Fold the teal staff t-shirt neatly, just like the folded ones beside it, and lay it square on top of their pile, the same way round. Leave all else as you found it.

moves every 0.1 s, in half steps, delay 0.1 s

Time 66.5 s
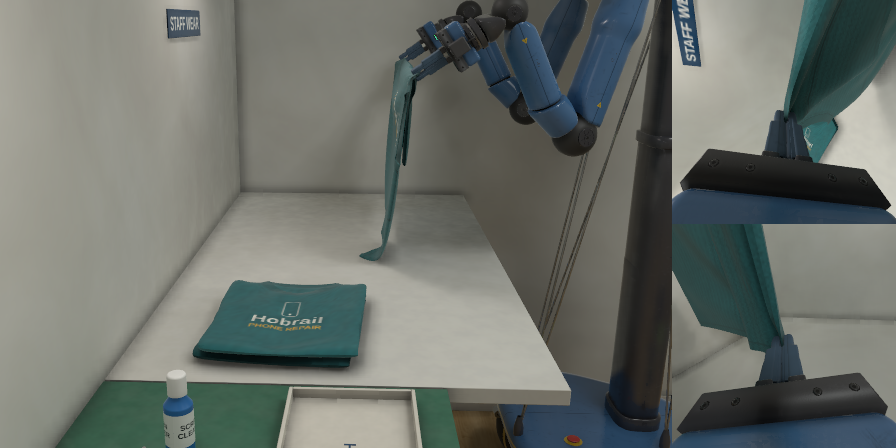C515 R545521798418557502443418501004e638553780 L541521642418557502557582499004e635553654

B441500500
B437500501
B436500501
B437500501
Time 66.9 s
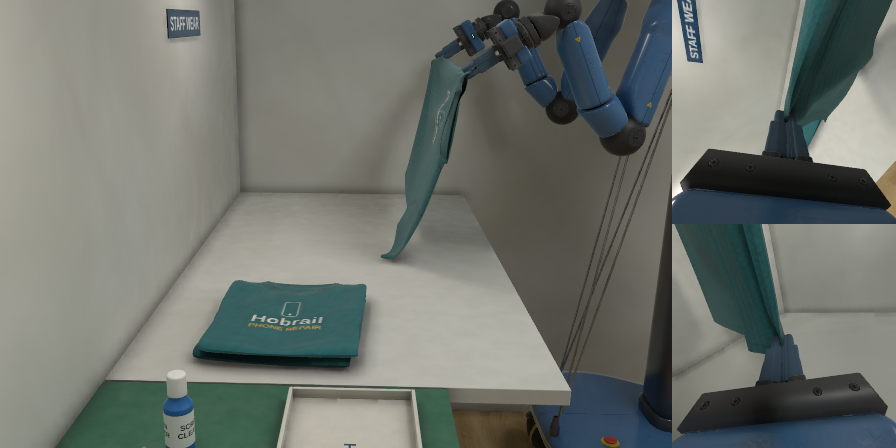C515 R573520797417556502444417501004e663553779 L569520641417556502556583499004e661553653

B439500500
B444500500
B450500500
B459500500
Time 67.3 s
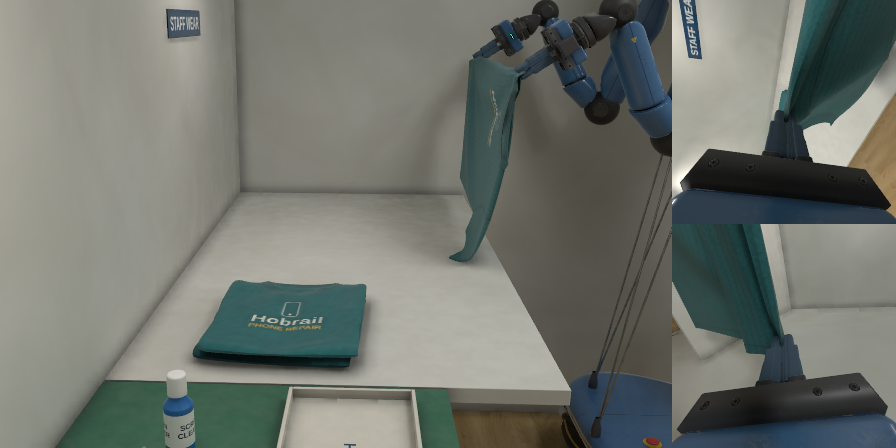C515 R600520796417556502444417501004e690553779 L597520640417556502556583499004e688553653

B468500500
B480500501
B491500501
hold
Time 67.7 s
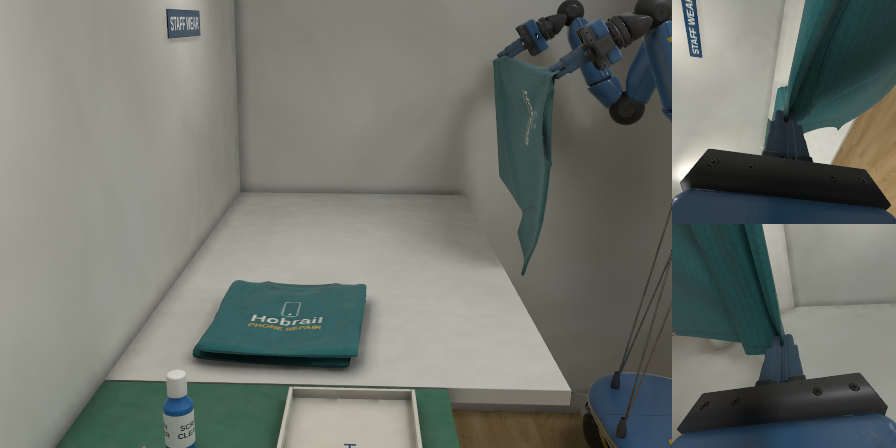C515 R615520796417556502444417501004e705553778 L612520640417555502555583499004e703553652

hold
hold
hold
hold
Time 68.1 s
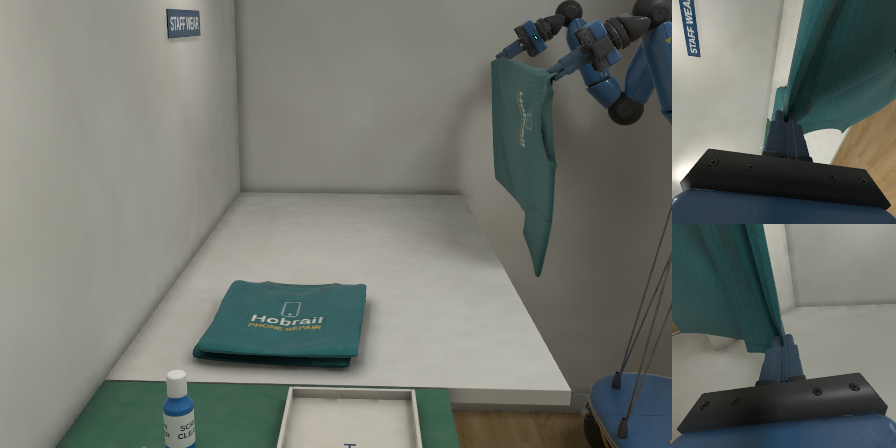C515 R613521796417556502444417501004e705553778 L611521640417556502556583499004e703553652

B500500500
hold
hold
hold
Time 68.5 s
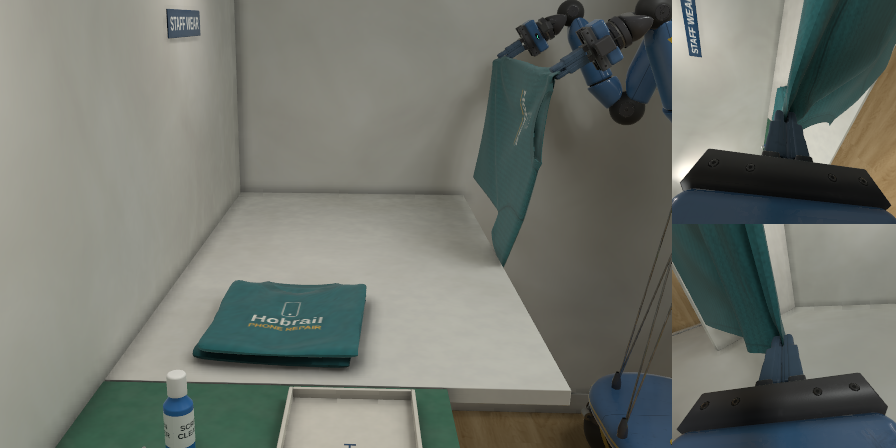C515 R615520796417556502444417501004e705553778 L612520639417556502556583499004e703553652

hold
R502502501 L502502501
R504508499e500510500 L504508499e500510500
R502518499e498522501 L502518499e498522499
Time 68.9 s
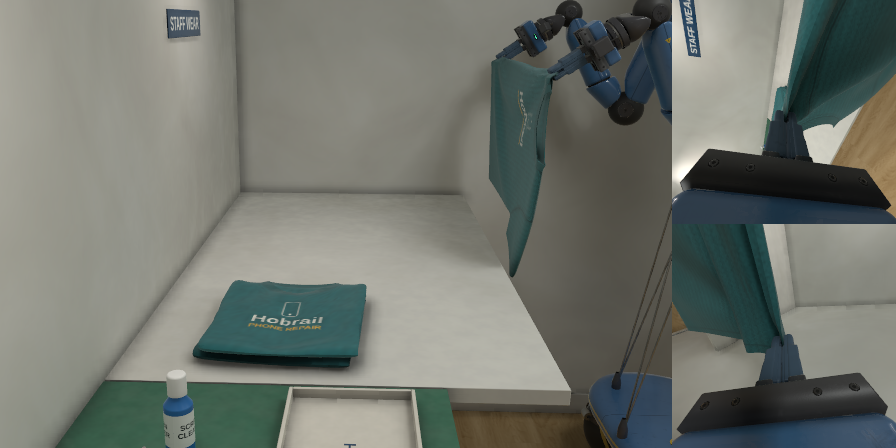C515 R614521796417556502444417501004e705553778 L611521640417556502556583499004e703554652

R500530500e498532501 L500530500e496532499
R498540501e500540500 L498540499e500540500
R499548502e504544499 L498548499e506544502
R500550500e509544496 L500550500e510544503
